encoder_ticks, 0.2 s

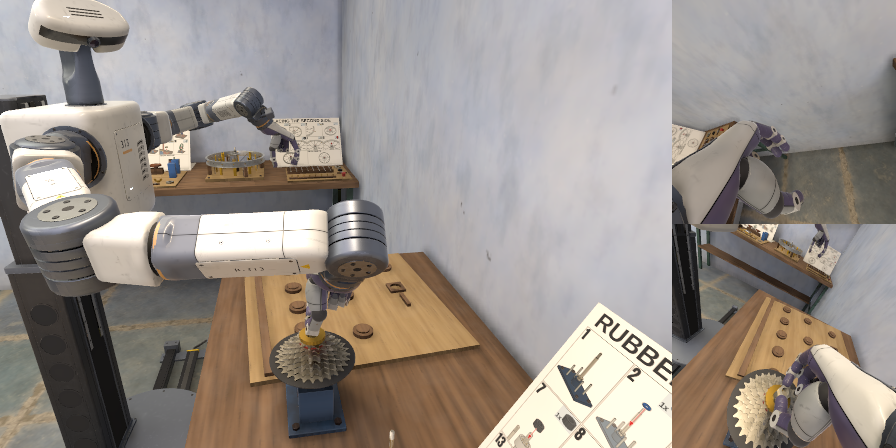R joints 80 60 -75 55 120 -103 -84, 523 -448 162, -20 2 -98, 4 100 2, 5, tips 18 32 107, 18 59 108, 7 44 65, -10 42 59, -22 40 53. L joints 93 79 -79 129 63 -92 77, 467 361 237, 1 -1 -100, -86 -50 -1, 55, tips 15 -12 124, 24 -82 125, 7 -82 125, -10 -40 66, -21 -39 59. Torso joints 682. Base. Camera 513 -963 526, 9 93 -36, 100 -9 0
2960,2727,1198,2677,3419,872,1096,5,18,32,107,18,59,108,7,44,65,-10,42,59,-22,40,53,3102,2948,1152,3518,2759,997,2926,55,15,-12,124,24,-82,125,7,-82,125,-10,-40,66,-21,-39,59,682,0,0,2048

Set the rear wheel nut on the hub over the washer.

2952,2727,1199,2676,3418,878,1090,0,18,33,106,19,54,106,7,44,65,-10,42,58,-22,40,53,3103,2947,1152,3518,2759,997,2926,56,15,-12,124,24,-82,125,7,-82,125,-10,-40,66,-21,-40,59,682,0,0,2048
